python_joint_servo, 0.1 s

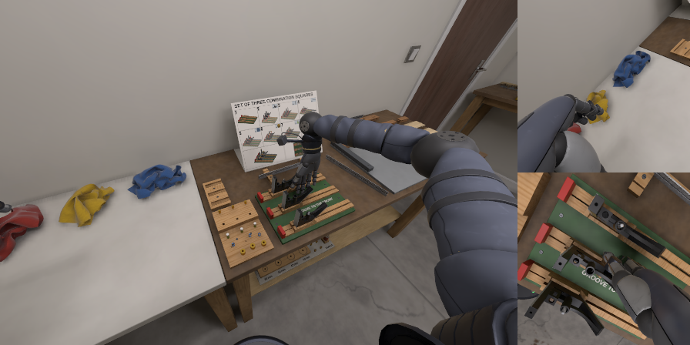R joints 90 42 -101 72 102 -98 24, 491 -296 98, -85 -8 -53, 53 5 -85, 30, tips 55 104 74, 27 144 97, 4 153 102, -18 145 98, -40 123 85. L joints 101 97 -65 133 91 -87 37, 371 371 306, 0 0 -100, -100 0 0, 96, tips 15 12 123, 21 -106 124, 4 -106 125, -13 -107 122, -28 -104 102. Torso joints 715. Base. Camera 131 -19 570, 72 -18 -68, -24 -97 0
right.servo_j([1.566, 0.739, -1.768, 1.256, 1.779, -1.717, 0.417])
right.gripper.move(0.030)
right.move_thumb(0.055, 0.104, 0.074)
right.move_index(0.027, 0.144, 0.097)
right.move_middle(0.004, 0.153, 0.102)
right.move_ring(-0.018, 0.145, 0.098)
right.move_little(-0.040, 0.123, 0.085)
left.servo_j([1.755, 1.686, -1.138, 2.315, 1.591, -1.516, 0.641])
left.gripper.move(0.096)
left.move_thumb(0.015, 0.012, 0.123)
left.move_index(0.021, -0.106, 0.124)
left.move_middle(0.004, -0.106, 0.125)
left.move_ring(-0.013, -0.107, 0.122)
left.move_little(-0.028, -0.104, 0.102)
torso.move(0.715)
base.move(0.000, 0.000, 0.000)

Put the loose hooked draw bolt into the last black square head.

right.servo_j([1.568, 0.738, -1.791, 1.258, 1.786, -1.697, 0.415])
right.move_thumb(0.056, 0.104, 0.074)
right.move_middle(0.005, 0.153, 0.102)
left.servo_j([1.753, 1.687, -1.140, 2.316, 1.589, -1.513, 0.641])
